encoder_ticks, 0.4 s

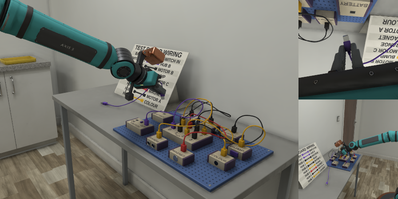R joints 37 0 115 32 12 -53, 671 -427 902, 71 -39 -59, 31 92 -24, 14. Camera -285 -760 1199, 88 35 -31, 37 -93 0
2467,2054,3361,2411,2185,1445,14

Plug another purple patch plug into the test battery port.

2458,2087,3387,2855,2111,1190,0
